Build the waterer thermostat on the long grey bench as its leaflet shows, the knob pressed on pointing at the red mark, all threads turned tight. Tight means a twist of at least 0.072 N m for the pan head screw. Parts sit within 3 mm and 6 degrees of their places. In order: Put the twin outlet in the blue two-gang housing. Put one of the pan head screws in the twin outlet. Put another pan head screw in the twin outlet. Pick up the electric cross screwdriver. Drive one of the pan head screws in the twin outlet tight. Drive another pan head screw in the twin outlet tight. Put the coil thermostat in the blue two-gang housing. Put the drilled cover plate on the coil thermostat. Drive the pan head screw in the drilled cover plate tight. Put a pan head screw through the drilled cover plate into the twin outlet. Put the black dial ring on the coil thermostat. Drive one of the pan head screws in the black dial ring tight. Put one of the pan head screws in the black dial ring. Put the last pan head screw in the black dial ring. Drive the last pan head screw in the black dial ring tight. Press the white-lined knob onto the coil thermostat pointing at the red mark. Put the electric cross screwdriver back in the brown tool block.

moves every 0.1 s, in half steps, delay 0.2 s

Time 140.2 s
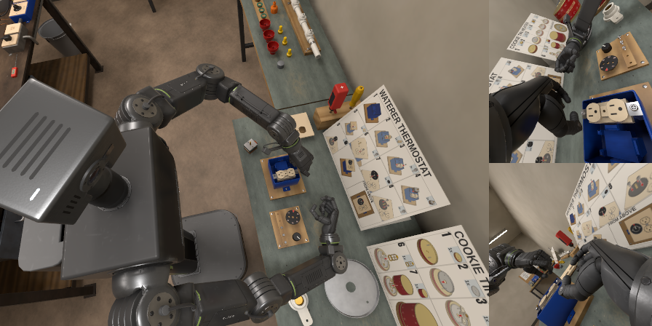C566 R553713308437490577577492563014t514521591i514558592m505537563r492534556l482533550e501686237 L540711337509599508434500575010t515477591i515444591m505464562r492466555l482467550e463664398

Rt500473506i504521505m499550533r497546543l494536539
Rt499483500m500539517r498554525l493554524
Rt499493499i502506499m501524502r500533506l495544506
Rm500511499r501517498l499523495
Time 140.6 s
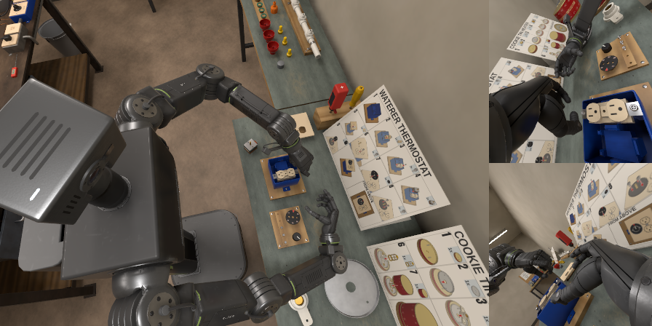C566 R553713308437490577577492563073t514493604i517586605m503572606r489562603l479550589e501686237 L540711337509599508434500575010t515477591i515444591m505464562r492466555l482467550e463664398

Rr500507498l501508497
Rr500505499
hold
R499496497499498497500t500504501i500496501m500495500r500495500l500499501 L497494501
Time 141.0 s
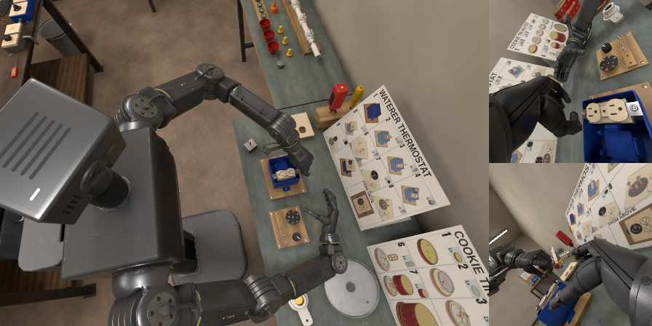C566 R553713308437490577577492563081t513490603i518589604m503589605r489589602l477586587e501686237 L540711337509599508434500575010t515477591i515444591m505464562r492466555l482467550e463664398

R499492497492498493500i500495501r500495500l500498501 L496484507
R501484498486498485500t500506501i500495501m500495500r500495500l500497501 L491472516501500498500
R501476498478496476500t500506500i500494500m500495500r500495500l500496502e505494453 L482460530502496494500
R501472498472496470500t500503500i500499500m500499500 L468456547502490488500
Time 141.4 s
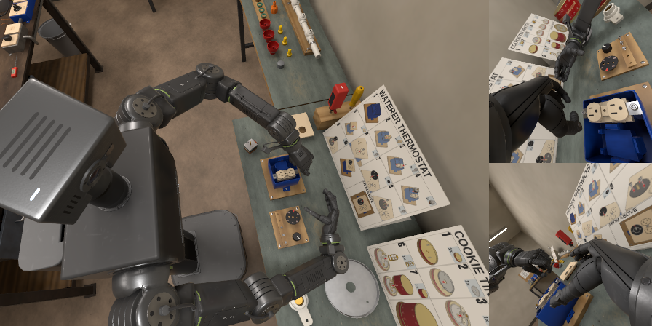C566 R553713308436493576577492564079t513493604i518585605m503585605r489585602l477584588e502686237 L540710337509599508434500575010t515477591i515444591m505464562r492466555l482467550e463663398

R501468498467496466500t500507501i500497500m500498500 L449460559500482481500
R502468501465496464500t500501500i500501500 L434466569498476474500
R502466501465494464500t500505500i500497500m500498500 L424470572497474470500
R502466501465494464500t500498500i500499500m500499500 L419472575498472468500
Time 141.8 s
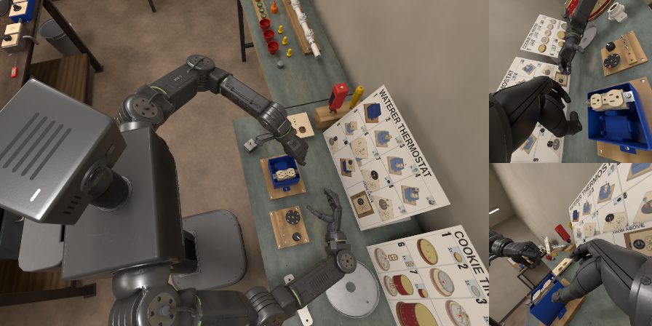C566 R554709308435515574574490567070t513499605i518581605m503582605r489581602l477580590e502685229 L535704345516598509429505570010t515477591i515444591m505464562r492466555l482467550e456660403

R502468501465494464500m500498500 L420472573498472468500
R502468501467496464500 L420474571498472468500
R502468501467496464500 L427476565497474470500
R502468501465494464500 L437480553498478474500
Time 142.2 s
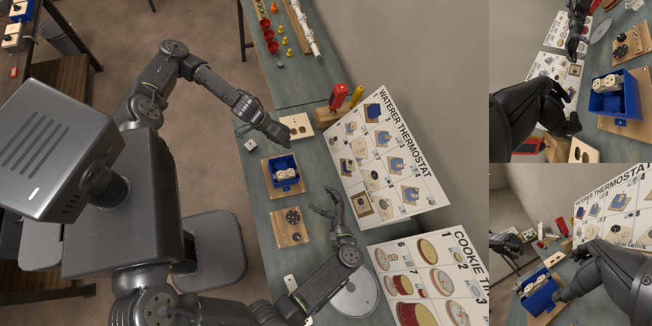C566 R554705308438542567569489571069t513499605i518580605m503581605r489581602l477580590e505681221 L523699357531594511421519558010t515477591i515444591m505464562r492466555l482467550e436651411

R502468501465494464500 L452484537500484481500
R502468501465494464500e533448477 L467490523499490489500
R504468501465496464500e533446481 L482494511500496494500
R502470501465494464500e531446487
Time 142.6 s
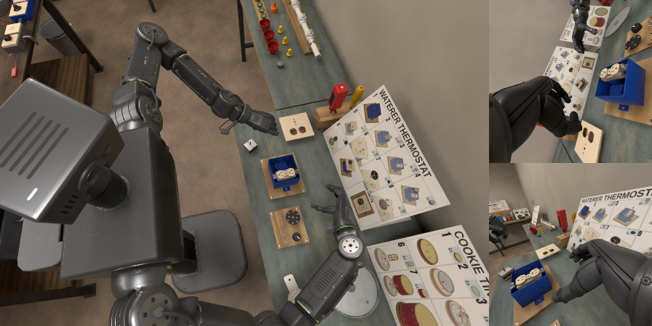C566 R555701308447565555565490575069t513498605i518580605m503580605r489581602l477580590e509675216 L514696366542589515418531548010t515477591i515444591m505464562r492466555l482467550e422638414

R501470503465494464500
R499470504465494464500
R499472504465494464500
R501472504465494464500
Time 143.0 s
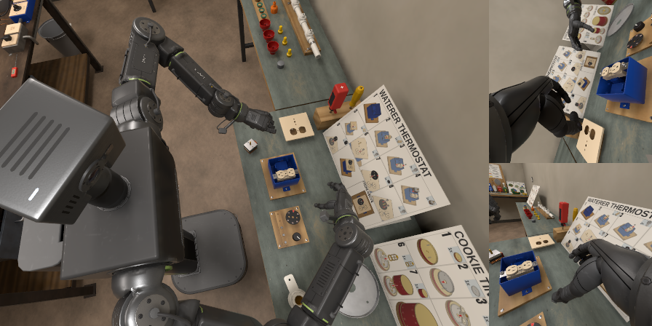C566 R556698308460583539561493579069t513498605i518580605m503580605r489581602l477580590e514667213 L513696367544589515418533547010t515477591i515444591m505464562r492466555l482467550e421634414

R500476506465494464500
R502478507465494464500
R501480509465494464500
R505482510468494462500
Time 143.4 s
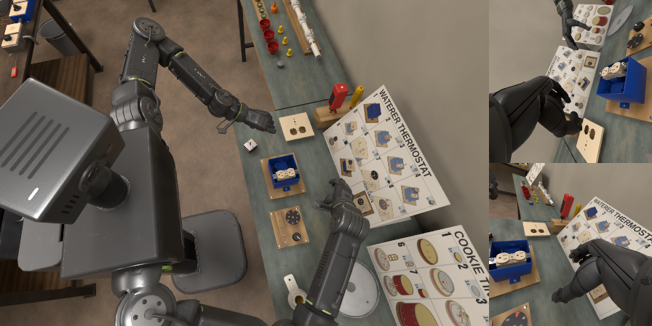C566 R557694309477595520557496582069t513498605i518580605m503580605r489581602l477580590e518660214 L513696367544589515418533547010t515477591i515444591m505464562r492466555l482467550e421634414

R504484514471494459500
R508488515474494456500
R507488517477494455500
R511492518479494455500
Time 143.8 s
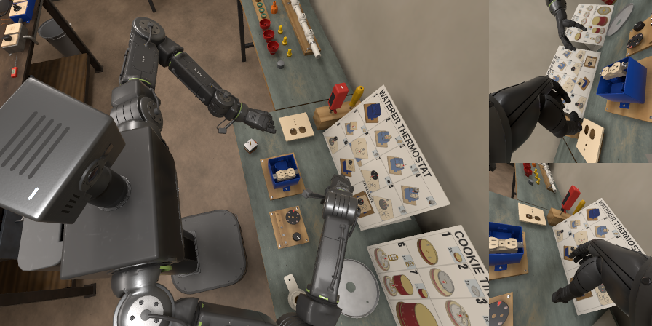C566 R558692310497600503554499584069t513498605i518580605m503580605r489581602l477580590e521655218 L513696367544589515418533547010t515477591i515444591m505464562r492466555l482467550e421634414

R510496522479492455500
R512500523479492455500
R511500525479492455500e509490538
R514502523479492455500
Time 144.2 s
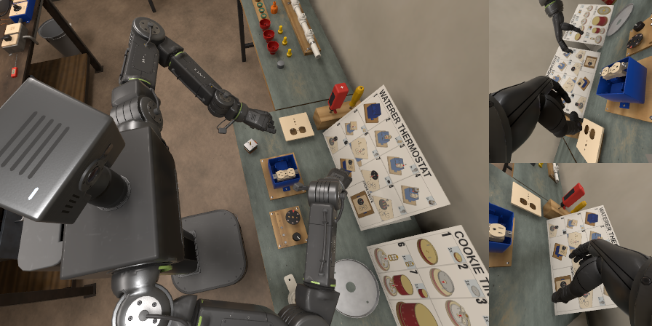C566 R561691313522597490551497586069t513498605i518580605m503580605r489581602l477580590e523653223 L513696367544589515418533547010t515477591i515444591m505464562r492466555l482467550e421634414

R513502525479492453500
R514504523479492453500
R514504523479492453500
R514504523479492455500
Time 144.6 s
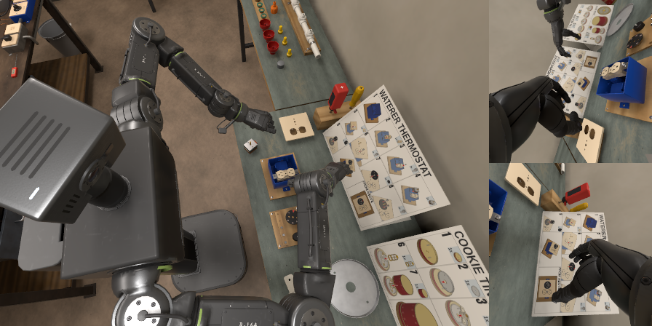C566 R564691317546587481546496589069t513498605i518580605m503580605r489581602l477580590e524651229 L513696367544589515418533547010t515477591i515444591m505464562r492466555l482467550e421634414

R514504523479494455500
R514504523479494455500
R514504523479492455500
R514506521477492455500
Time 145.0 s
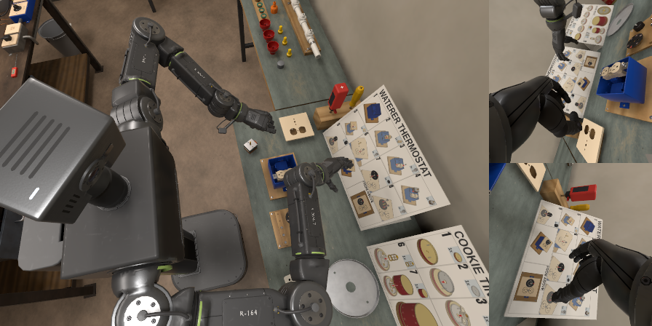C566 R568692321566570473542496591069t513498605i518580605m503580605r489581602l477580590e524652236 L513696367544589515418533547010t515477591i515444591m505464562r492466555l482467550e421634414

R514506521477492455500e494502544
R514506521479492455500e494502544
R513504519482494458500
R510504516484494465500
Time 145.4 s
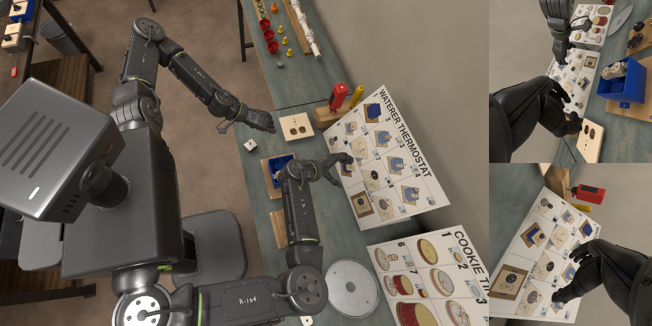C566 R571692325582548469537498593069t513498605i518580605m503580605r489581602l477580590e523653242 L513696367544589515418533547010t515477591i515444591m505464562r492466555l482467550e421634414

R507502511488496473500
R504502506491496482500
R501500503
hold
